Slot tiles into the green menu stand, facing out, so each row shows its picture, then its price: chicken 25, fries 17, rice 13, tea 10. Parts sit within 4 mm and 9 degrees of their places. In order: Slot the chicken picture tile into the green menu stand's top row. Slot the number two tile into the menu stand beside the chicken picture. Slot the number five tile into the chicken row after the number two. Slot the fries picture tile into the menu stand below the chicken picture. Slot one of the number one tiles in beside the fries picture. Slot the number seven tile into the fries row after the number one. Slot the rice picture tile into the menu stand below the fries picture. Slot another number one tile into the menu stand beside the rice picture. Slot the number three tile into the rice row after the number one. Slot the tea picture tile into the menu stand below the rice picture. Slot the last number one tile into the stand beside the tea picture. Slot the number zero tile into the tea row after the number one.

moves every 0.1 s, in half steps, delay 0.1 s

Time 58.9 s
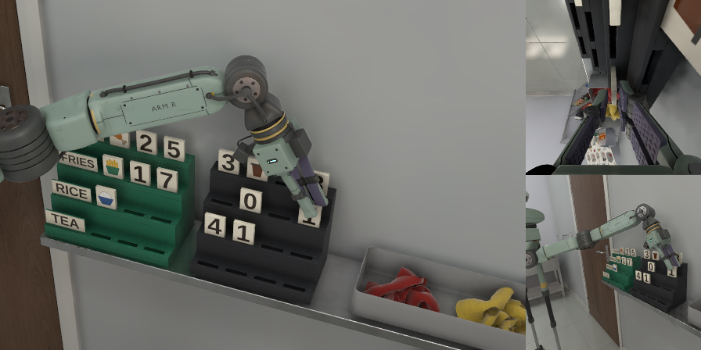C537 R532713514548587488530496595015e416682506

hold
R499500502
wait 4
R499500504
hold
hold
R499500504500500500485
hold
hold
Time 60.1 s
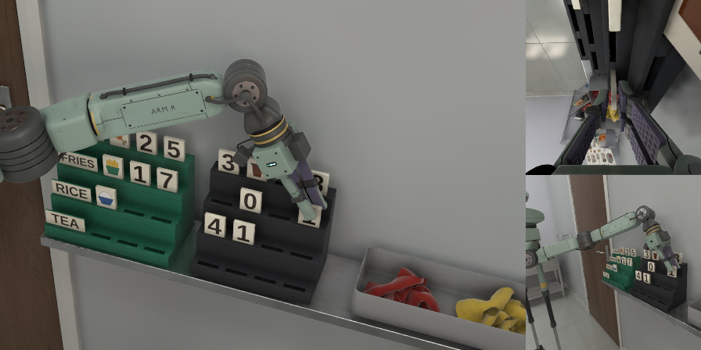C537 R532714515548587488530496595011e416683507

hold
hold
hold
R500494500
R501486498e497486495
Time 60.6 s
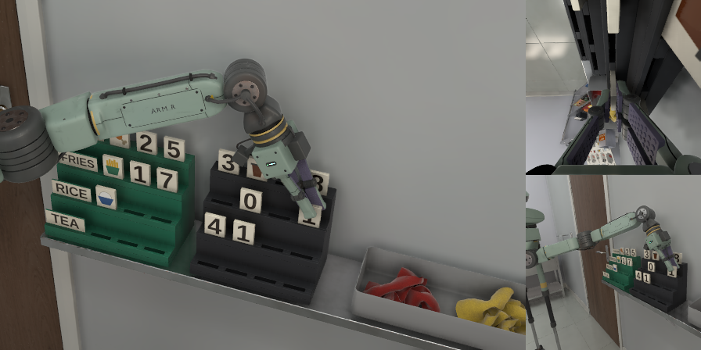C537 R531714515548587487531497595006e416683507

R501468498
R499450496
R494446492
R488452485
R470468488
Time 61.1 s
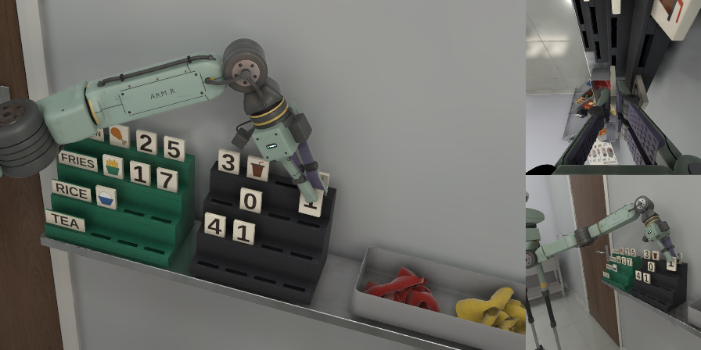C537 R531703513549587488531496595006e417678504

R448484498503500499500
R425500511e413492589
R408510516e401496589
R399516519e397502582
R396518520e397506569
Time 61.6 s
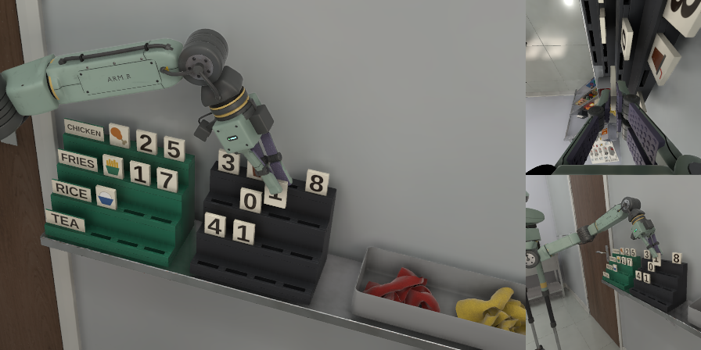C537 R513701514550586490530494595006e399675521

R396520522499500502500e398508559
R396518522e401510549
R396516522e400510541
R396518520499502502500e398512534
R394518522e396514529
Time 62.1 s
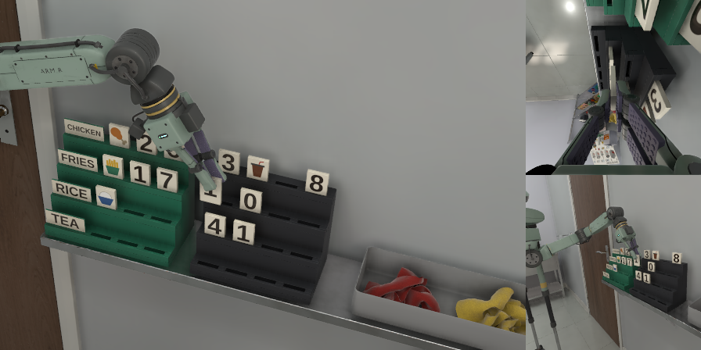C537 R486706520550586490530494595006e372677536

R396516520500500500500e398516521
R398520523e400520515
R408520522e411520508
R423522521501502503500
R440524522
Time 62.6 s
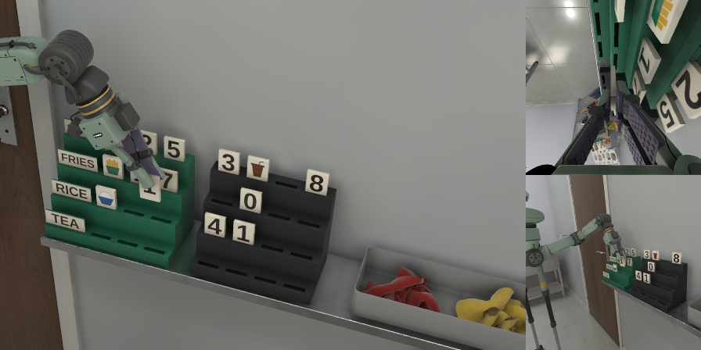C537 R460711526550586491530493595006e345681541

R463530522
R487540519500500500500
R500542513
R503532505e497510501
R502520501
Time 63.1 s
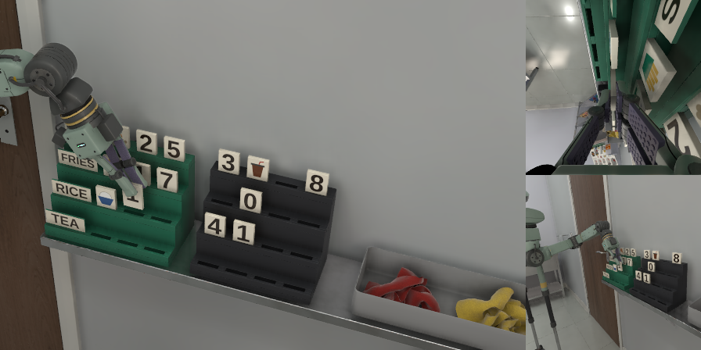C537 R454720530550586491530493595006e336688542

hold
R500502500
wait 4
R501500498
hold
hold
hold
R498502499
R497504501502500501500
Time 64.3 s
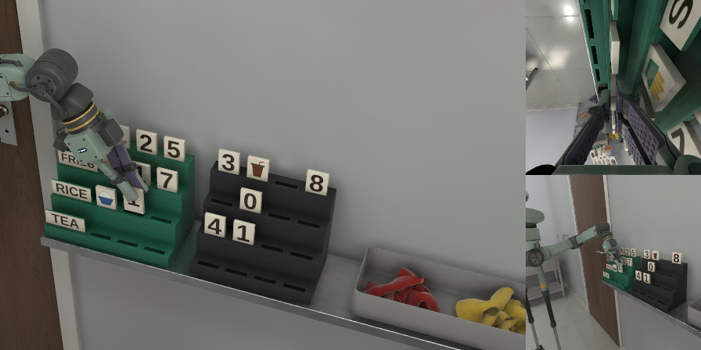C537 R454721530550586491530492595006e335689542

R497508501
R498510499
R500510500
R500510500
R500512500
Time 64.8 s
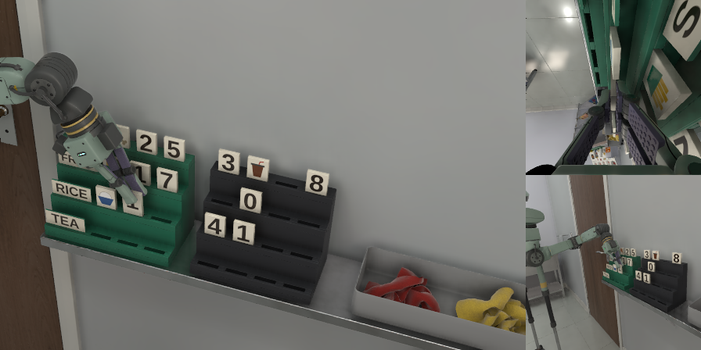C537 R453723530550586492530492595006e335689542

R500510500
R500508500
R500504500500500500510
R500502500
hold
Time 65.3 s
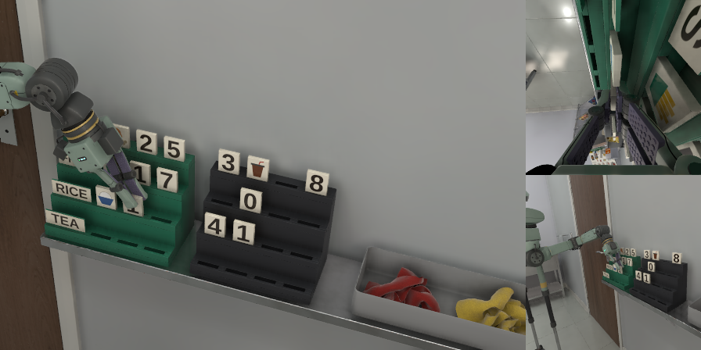C537 R453726530550586492530491595006e335691542

hold
hold
hold
hold
hold
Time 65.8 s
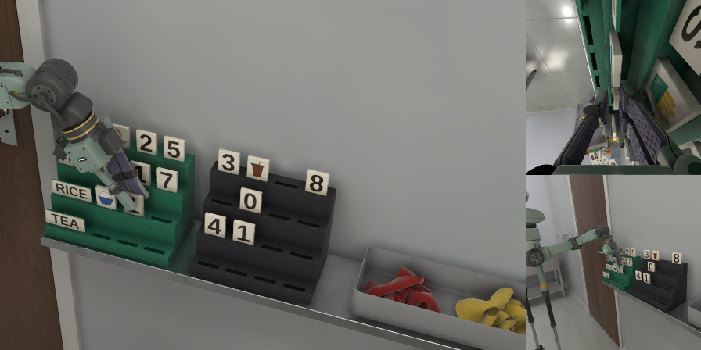C537 R453726530550586492530491595016e335691542

hold
hold
R500490500
R500478500
R500458500e503476497
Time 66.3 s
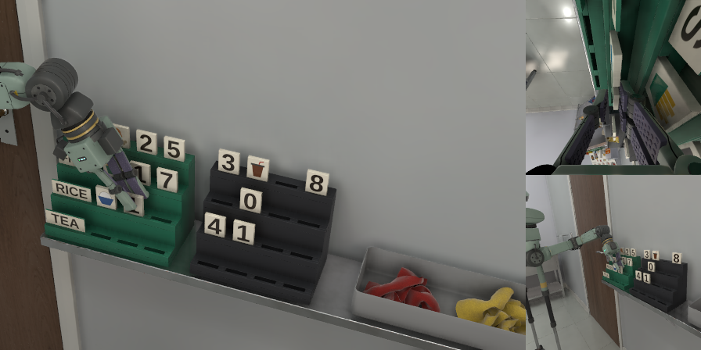C537 R453725530550586492530491595016e335691542

R500442500e504466495
R498430493501500504500e515452492
R500428487503498511500
R513436487504498514500
R530448491504498512500
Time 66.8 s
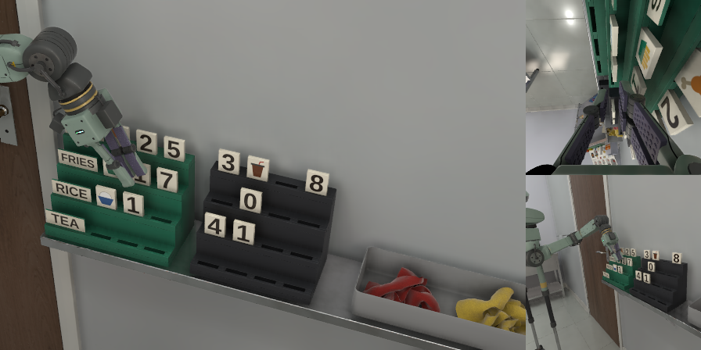C537 R453710529546588493530492595016e338680541

R556458496504500512500e581454485
R580460501504500514500
R596464504504498514500e628482475
R599470507504498512500
R599474507504498512500
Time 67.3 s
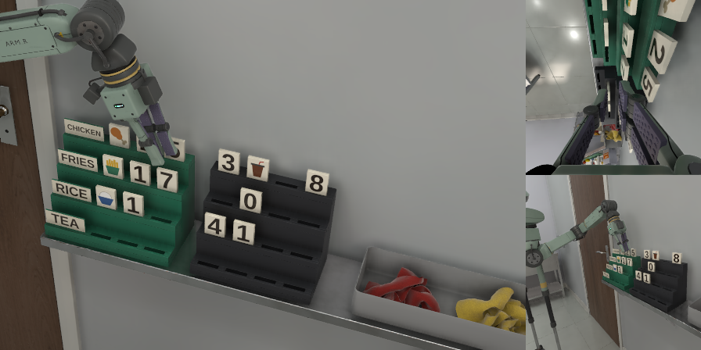C537 R469697528535594496530492595016e363670536

R594474508504498512500
R583478511505498510500
R570488513505500510500
R549504518507500511500
R530522523507498511500
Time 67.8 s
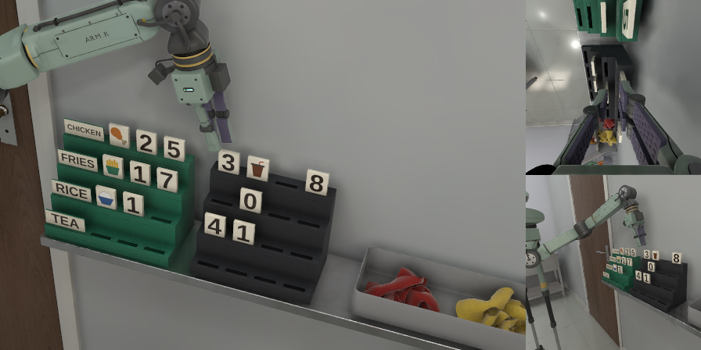C537 R492691530524597499530494595016e395667520

R513538519504498506500
R504548508e495514515
R499542502
R499526502
R500512500500500500500
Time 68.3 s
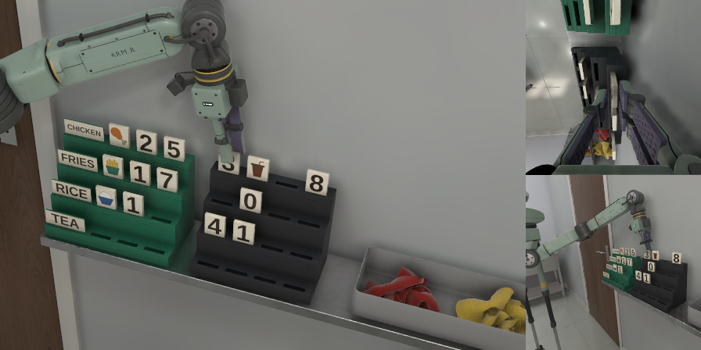C537 R496700533519598502530493595016e400670517

hold
hold
R500500500
R500500500500500500484
hold
hold
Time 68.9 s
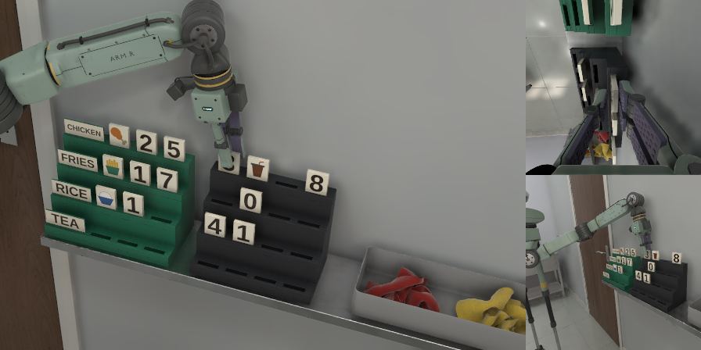C537 R496702533519598502530493595015e400670518

hold
hold
hold
R500498500
R500490500
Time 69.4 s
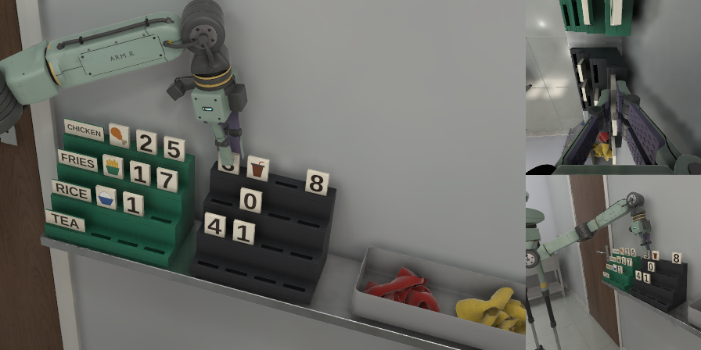C537 R496702533519598502530493595006e400670518

R499480497
R498468493
R496460488
R485472480
R474498477
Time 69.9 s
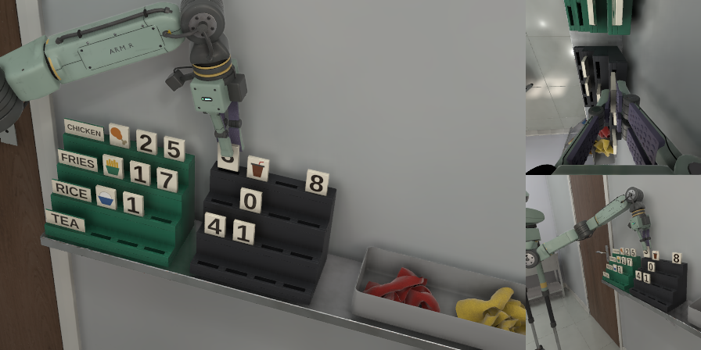C537 R496695532519598502530493595006e401668516

R455522477497500501500e443502544
R441540476e427508554
R427552474e415516558
R422558474e415522554
R423560477e422524546
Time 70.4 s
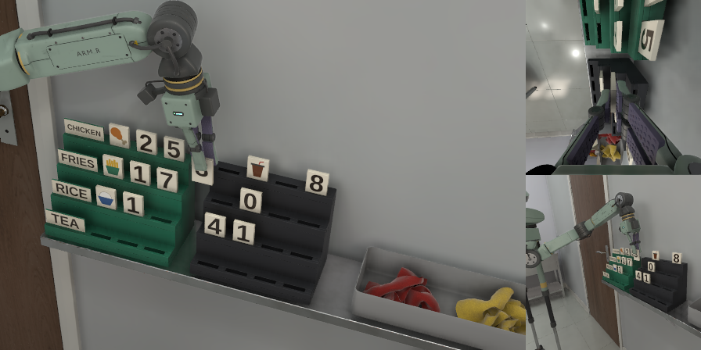C537 R483701525519598502530492595006e385669527

R430556481e431522536
R444550492497500503500e445522526
R461542504e460520518
R481534519497500501500e479518512
R499528529
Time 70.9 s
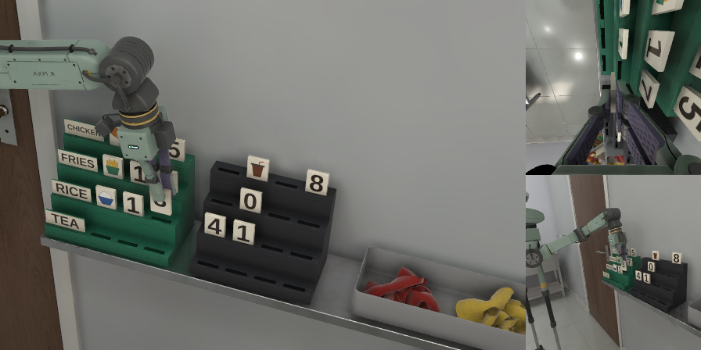C537 R467715522518598501530494595006e368674536

R505524523
R503520509
R502512501500500500500
R500504500
hold
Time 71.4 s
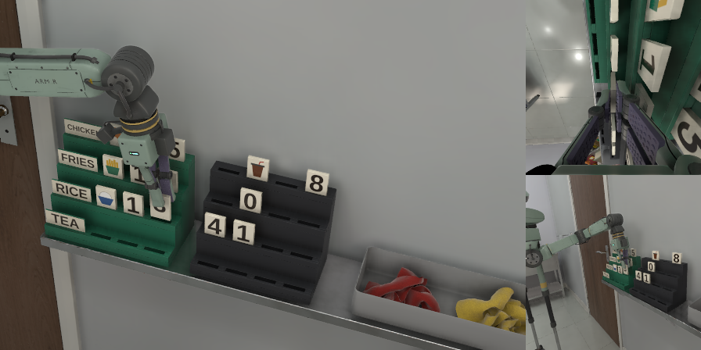C537 R467721526518598500530495595006e368678537

hold
hold
R500504500
R500508500
R500512500
R500512500
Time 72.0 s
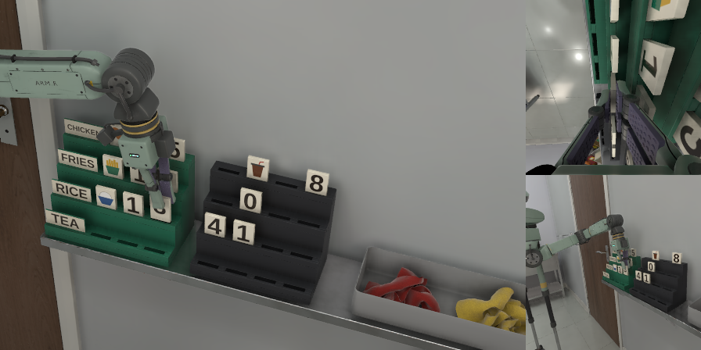C537 R467722526518598500530495595006e368678538

R500510500
R500510500
R500510500
R500508500
R500502500500500500510
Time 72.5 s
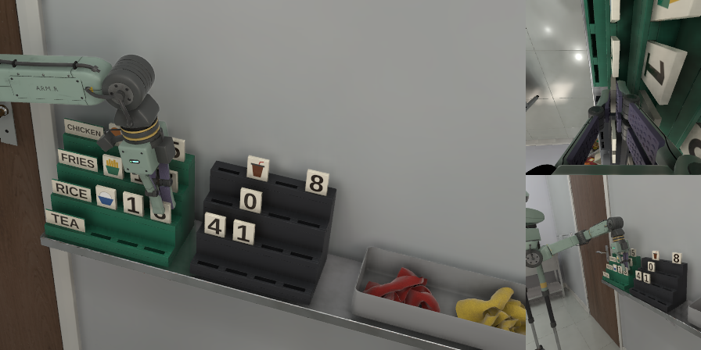C537 R467725526518598500530495595006e367680538

R500500500
hold
hold
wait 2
R500490500
R500476500
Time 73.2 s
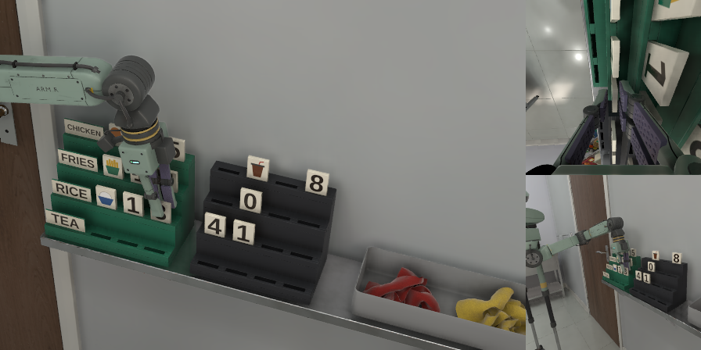C537 R467725526518598500530495595016e367680538

R500454500e501472492
R499440497
R499430491501500498500
R503432486499500496500
R524438491499500496500e525472483
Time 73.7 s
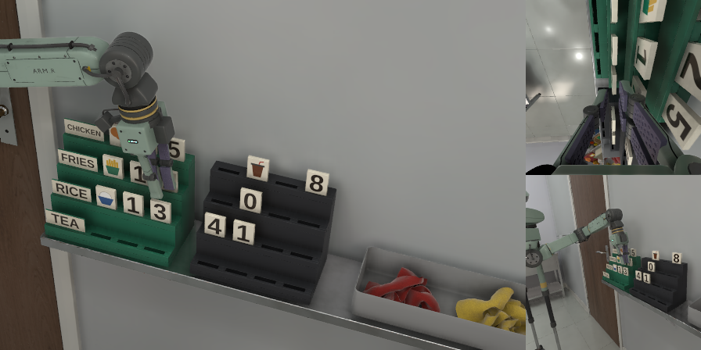C537 R467713525519598500530494595016e368674536

R549448497499500496500e546474475
R577456504499500496500e570480466
R594462510499500496500e588488458
R599464514500500494500e595490449
R602464515e602492435
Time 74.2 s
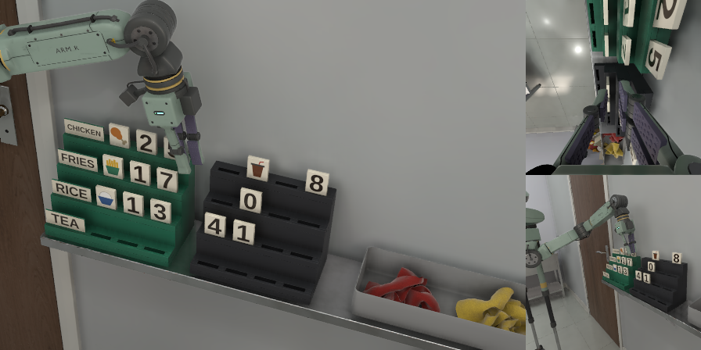C537 R481699525522597499530495595016e382668529

R596472515502500494500e595496428
R590478513503500492500
R571494513503500492500
R552512509502500494500
R531532508
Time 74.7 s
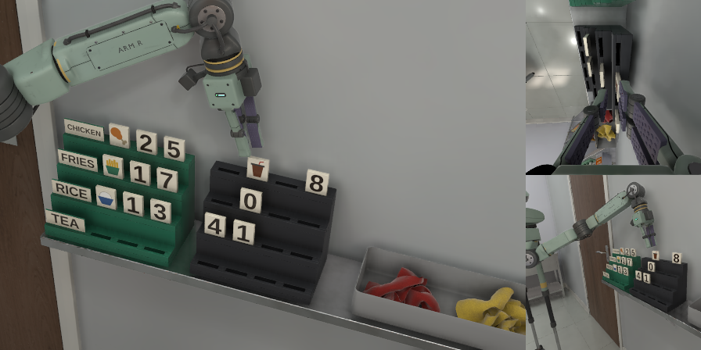C537 R505692529527596498530494595016e407668509

R511546504
R501542503
R500528500
R500514500
hold
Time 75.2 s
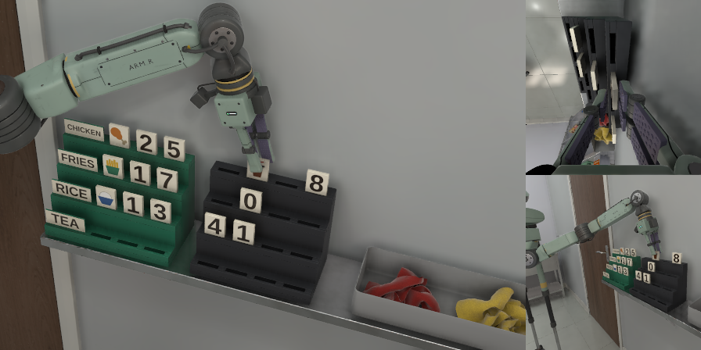C537 R509701529528596499530493595016e408673511

hold
hold
R500500500500500500484
hold
hold
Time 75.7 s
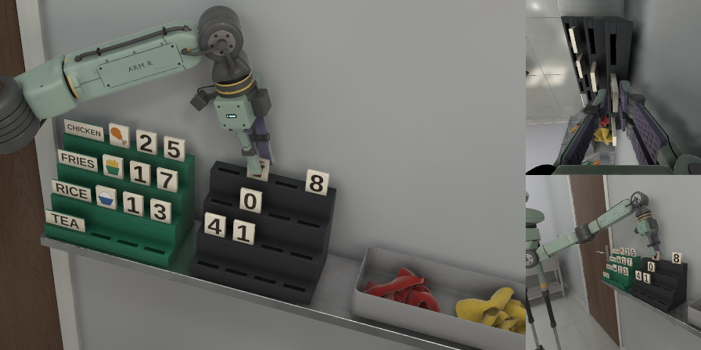C537 R509702529528596499530492595014e408673512

hold
hold
hold
R500498500
R501490498
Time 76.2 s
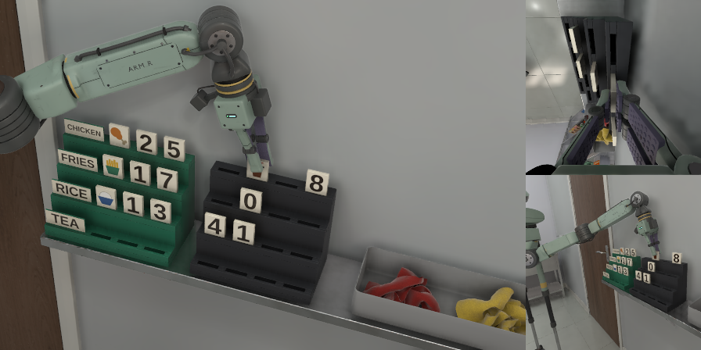C537 R509702529528596499530492595006e408673512

R501478498
R499460496
R497446491
R490448484
R481460481e481474506
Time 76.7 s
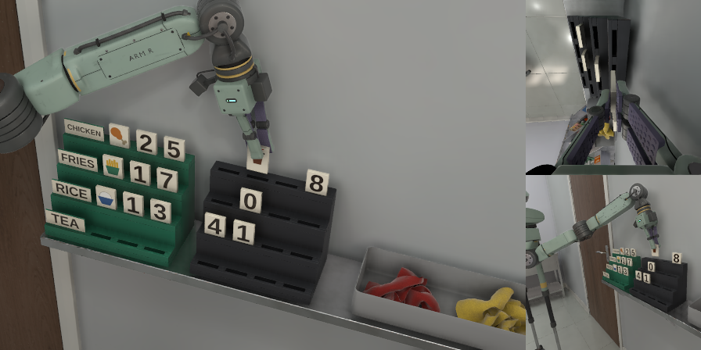C537 R508693528528596499530493595006e410669507

R463486485e449484546
R442508489498500499500e423496573
R422528495e403508588
R408538497e399512582
R402542497e396518573
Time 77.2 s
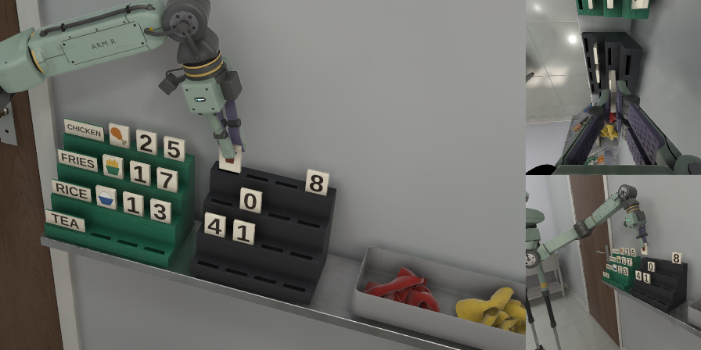C537 R494693525529596499530492595006e395666520

R400544496495500503500e398524561
R404546498e404522548
R401546499e402522541
R399546498e400524534
R401544499e403526527
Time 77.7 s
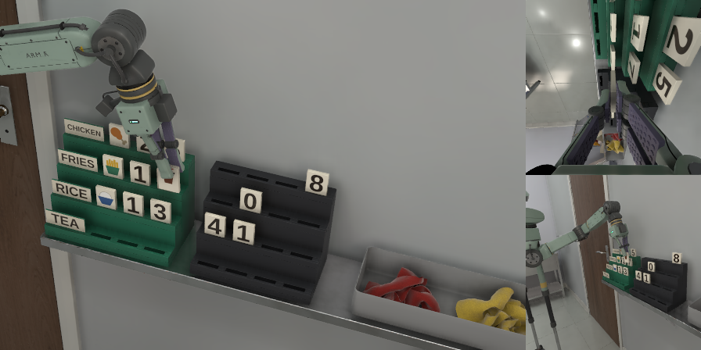C537 R468704524529596498530493595006e367671536

R406544498e407528520
R406544498e409530514
R413546501e415532510
R425546505497500501500e422532506
R453550510e448532504
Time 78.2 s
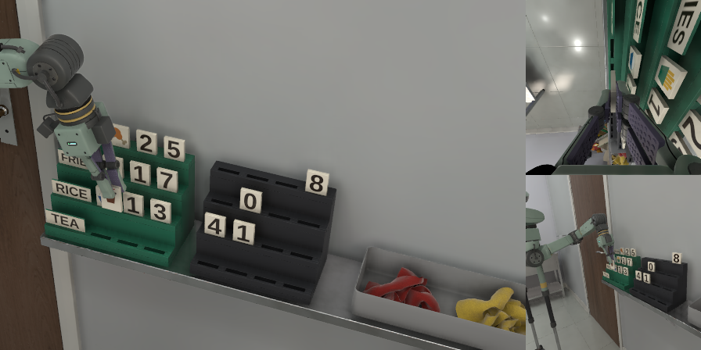C537 R444716524529596497530494595006e342679540

R476556515e469534504
R493558515e488530504
R499552508e494526504
R501540504e497520503
R501526503498500499500e497512501
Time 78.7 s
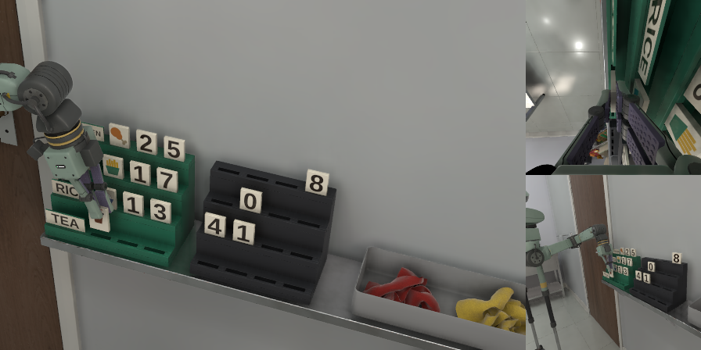C537 R439731527528596496530495595006e334687542

R500512500e500504500
R500504500500500500500e502504501
hold
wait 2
R498502499
R498504499
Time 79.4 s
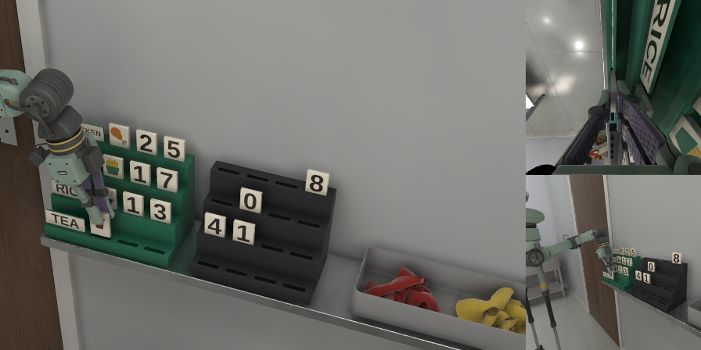C537 R439733527528596496530495595006e334689542

R498506499
R498510499
R500512500
R500512500
R500512500500502500500
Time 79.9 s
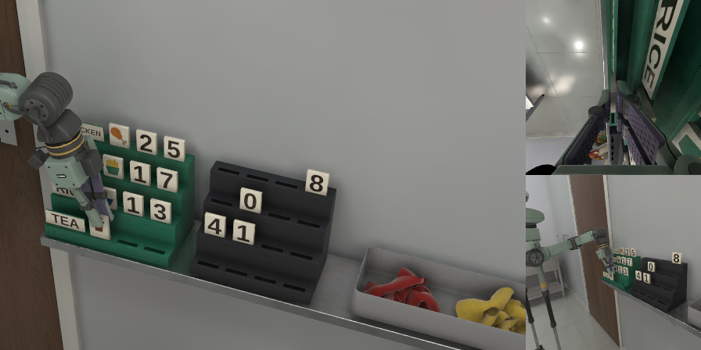C537 R439735527528596496530495595006e333690542

R500510500
R500506500500500500510
R500502500500500500509
hold
hold
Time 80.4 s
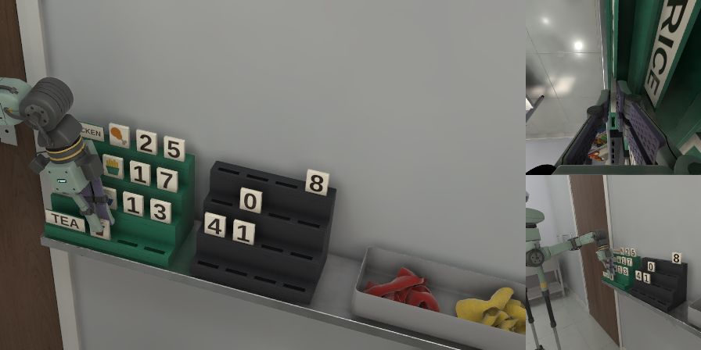C537 R439737527528596496530495595012e333692542

hold
hold
hold
hold
hold
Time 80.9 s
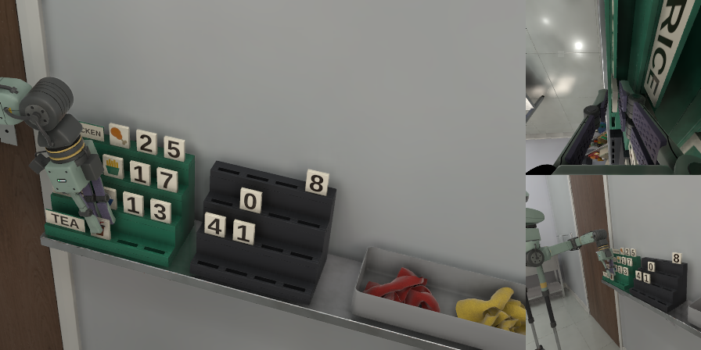C537 R439737527528596496530495595015e333692542

hold
R500490500
R500476500
R501458498e508472496
R499442497501500503500
